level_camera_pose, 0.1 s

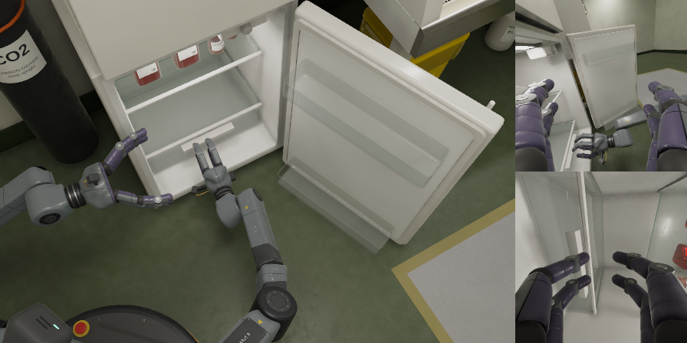R -191 1582 834, -39 12 91, -5 -99 11, 37, tips 22 -28 176, 22 29 176, -22 28 176, -22 -28 176. L -263 1176 570, 91 7 41, 39 22 -89, 151, tips 22 88 176, 22 -88 176, -22 -88 176, -22 88 176. Camera 1839, -1 90 43, 100 1 0
R452895458461512591495401511037t500500500i500500500m500500500r500500500 L434794392591507541539522411151t500500500i500500500m500500500r500500500

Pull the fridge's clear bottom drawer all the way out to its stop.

R452901459 L434799392
